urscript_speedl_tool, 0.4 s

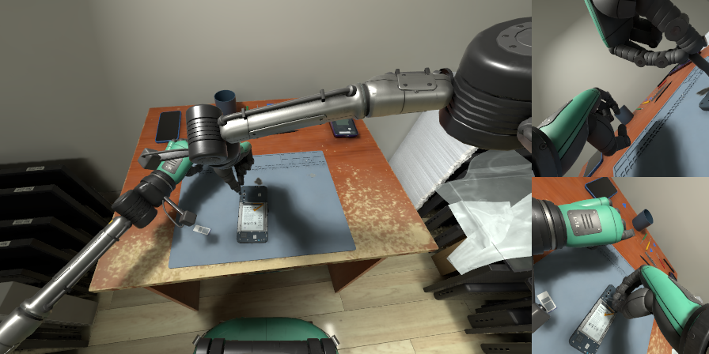R -68 412 293, 20 97 -15, -12 18 98, 0, tips 15 36 125, 21 47 122, 4 51 123, -9 33 67, -19 34 62. L -161 437 408, 24 63 74, -37 76 -53, 11, tips 17 -29 106, 18 -65 108, 7 -44 74, -10 -40 66, -21 -39 60. Base. Head 0 44. Camera 1259, 0 80 60, 100 0 0

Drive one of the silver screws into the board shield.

speedl(in_tool([0.000, 0.000, 0.000, 0.02, 0.02, 0.09]), a=5) # right
rq_move(255) # right
set_thumb([0.000, 0.000, 0.000]) # right
set_index([0.000, 0.000, 0.000]) # right
set_middle([0.000, 0.000, 0.000]) # right
set_ring([0.000, 0.000, 0.000]) # right
set_little([0.000, 0.000, 0.000]) # right
speedl(in_tool([0.000, 0.000, 0.000, 0.00, 0.00, 0.00]), a=5) # left
rq_move(225) # left
set_thumb([0.000, 0.000, 0.000]) # left
set_index([0.000, 0.000, 0.000]) # left
set_middle([0.000, 0.000, 0.000]) # left
set_ring([0.000, 0.000, 0.000]) # left
set_little([0.000, 0.000, 0.000]) # left
set_base([0.000, 0.000, 0.000])
set_head([0.00, 0.00])
